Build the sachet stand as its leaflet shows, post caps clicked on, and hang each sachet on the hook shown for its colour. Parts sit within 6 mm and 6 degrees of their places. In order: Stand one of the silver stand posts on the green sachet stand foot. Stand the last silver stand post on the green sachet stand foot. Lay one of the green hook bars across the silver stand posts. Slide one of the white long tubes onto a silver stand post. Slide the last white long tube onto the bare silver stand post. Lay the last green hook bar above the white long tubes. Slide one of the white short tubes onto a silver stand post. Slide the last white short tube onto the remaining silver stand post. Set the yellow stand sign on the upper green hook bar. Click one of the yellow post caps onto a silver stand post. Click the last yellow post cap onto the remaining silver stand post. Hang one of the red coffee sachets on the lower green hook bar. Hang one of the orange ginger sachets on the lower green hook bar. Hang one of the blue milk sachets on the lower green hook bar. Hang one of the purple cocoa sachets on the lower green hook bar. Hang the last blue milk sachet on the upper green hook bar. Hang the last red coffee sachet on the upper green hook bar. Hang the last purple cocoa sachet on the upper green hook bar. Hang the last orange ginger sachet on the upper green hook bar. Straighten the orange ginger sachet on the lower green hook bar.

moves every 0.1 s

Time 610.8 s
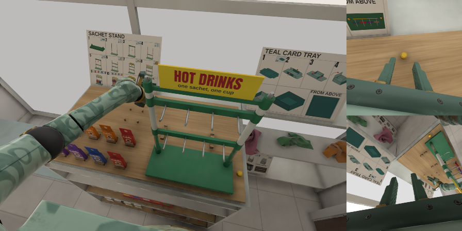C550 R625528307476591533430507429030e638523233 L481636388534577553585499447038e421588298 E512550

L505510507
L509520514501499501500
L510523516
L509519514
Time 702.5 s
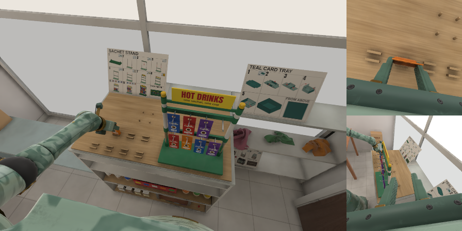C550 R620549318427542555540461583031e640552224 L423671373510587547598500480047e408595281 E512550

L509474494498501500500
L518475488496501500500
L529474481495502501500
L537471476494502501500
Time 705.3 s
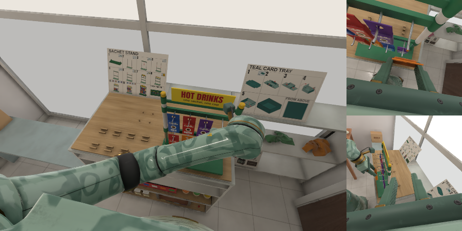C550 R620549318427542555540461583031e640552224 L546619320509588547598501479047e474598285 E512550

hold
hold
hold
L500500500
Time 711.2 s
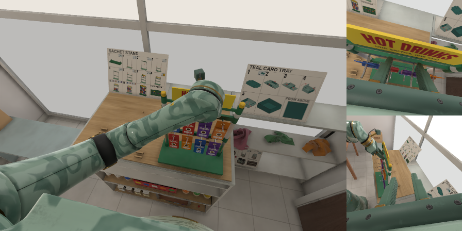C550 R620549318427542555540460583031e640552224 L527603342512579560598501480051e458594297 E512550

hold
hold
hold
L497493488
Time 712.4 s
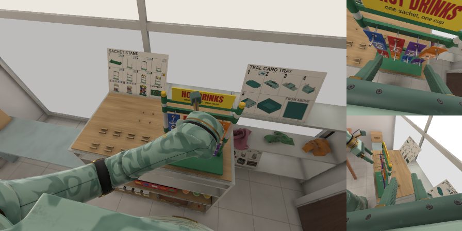C550 R620549318427542555540460583031e640552224 L523606323512579561598501479090e457604284 E512550

hold
L499515503500500500482
L497531507501500500461e472492519
L494545512502500500500e464489521
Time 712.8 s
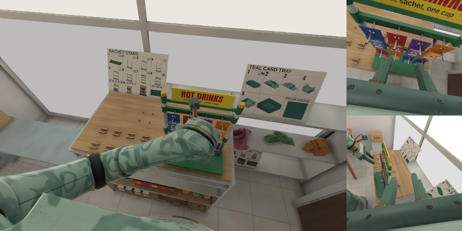C550 R620549318427542555540460583031e640552224 L523614325512578562598502480051e452603287 E512550

L493553513503500499500e467490516
L493556514504500498500e472493510
L494556513505501498500e479495506
L494555514507501498500e486497502
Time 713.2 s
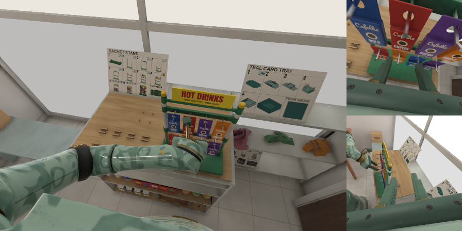C550 R620549318427542555540460583031e640552224 L520637331512573567598501481051e442600292 E512550

L494553515508501498500e492499500
L494545513508501498500e496501498
L495533509507501498500e499502498
L497518504505501498500
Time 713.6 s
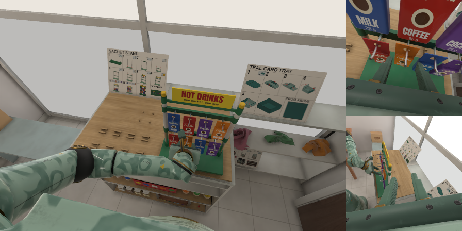C550 R620549318427542555540460583031e640551224 L518654337514565574598501481051e440600291 E512550

L499506501
hold
hold
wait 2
L500500501
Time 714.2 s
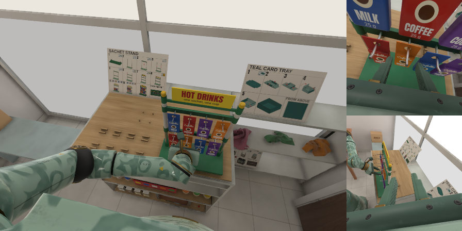C550 R620549318427542555540460583031e640552224 L518654337515564575598501480051e440600291 E512550

hold
hold
hold
L501504505
L502509510500499500500
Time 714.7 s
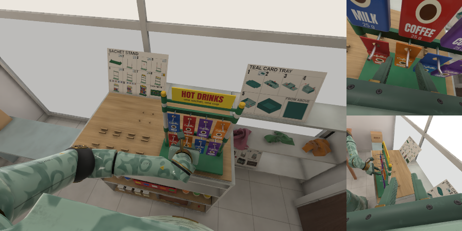C550 R620549318427542555540460583031e640552224 L518656339515564575598501480051e441600292 E512550

L502509511
L501507508
L501506507
L501506507
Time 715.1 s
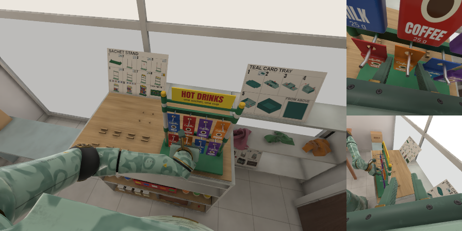C550 R620549318427542555540460583031e640552224 L519659342514564575598501481051e443599292 E512550

hold
hold
L500500500
L500500500500500500491
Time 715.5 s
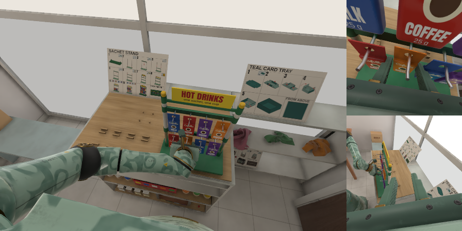C550 R620549318427542555540460583031e640552224 L519660343514564575598501481051e444599292 E512550

hold
hold
hold
L499499499500500500494
L499498497
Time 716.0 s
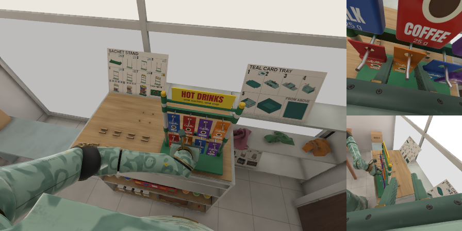C550 R620549318427542555540461583031e640552224 L519659343514565575598501481047e444599292 E512550

L499498496
L499500497
L499501498500500500510
L500501499500500500504
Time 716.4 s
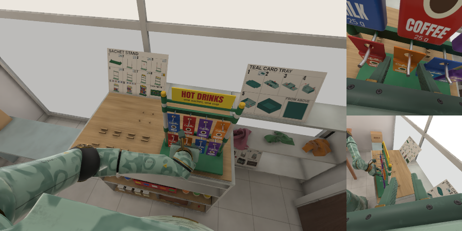C550 R620549318427542555540460583031e640552224 L519659342514565575598501481055e443600292 E512550

hold
hold
hold
hold
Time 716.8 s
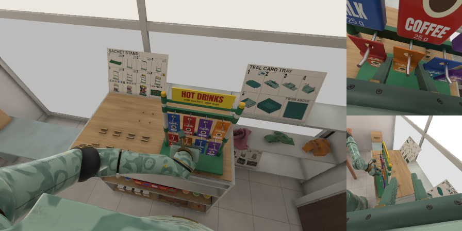C550 R620549318427542555540460583031e640552224 L519660342514565575598501481051e443600292 E512550

hold
hold
hold
hold
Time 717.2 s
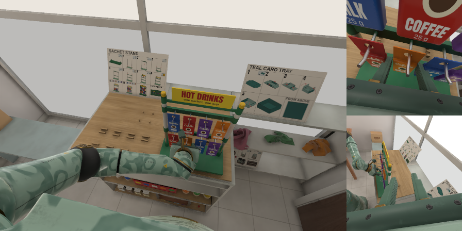C550 R620549318427542555540460583031e640552224 L519660342514565575598501481051e443600292 E512550

L498495495
L497491491
L497489487e493500499
L496489485500500500507
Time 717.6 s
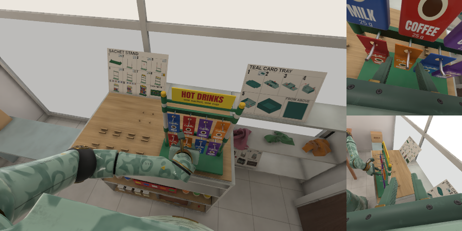C550 R620549318427542555540460583031e640552224 L518656338514565575598501481051e441600291 E512550

L493488480
L489488474500500500520
L484490469
L480493467501500500514e479506486
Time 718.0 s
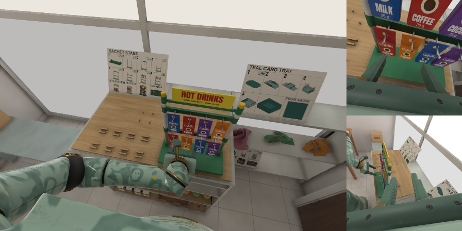C550 R620549318427542555540461583031e640552224 L513652327515565575598501480089e435602287 E512550

L481497471
L484499477
L491500487
hold
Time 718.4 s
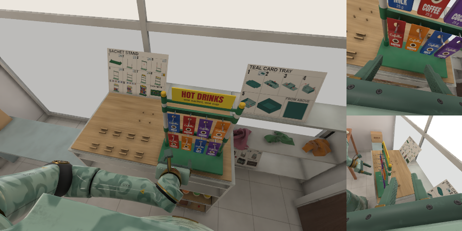C550 R620549318427542555540460583031e640552224 L508651319515564575598501480090e428604282 E512550

hold
hold
hold
hold
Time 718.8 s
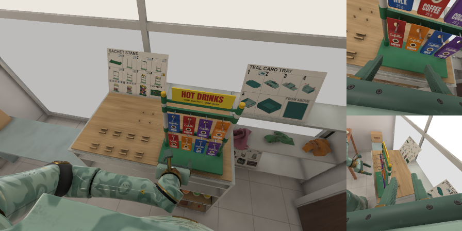C550 R620549318427542555540460583031e640552224 L508651319514564575598501480090e428604282 E512550

hold
hold
hold
hold
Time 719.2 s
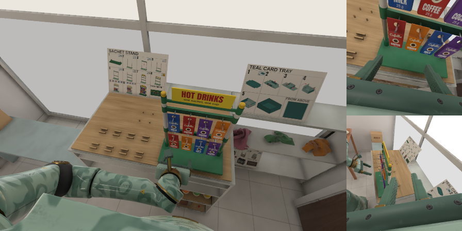C550 R620549318427542555540460583031e640552224 L508651319514564575598501480090e428604282 E512550

done
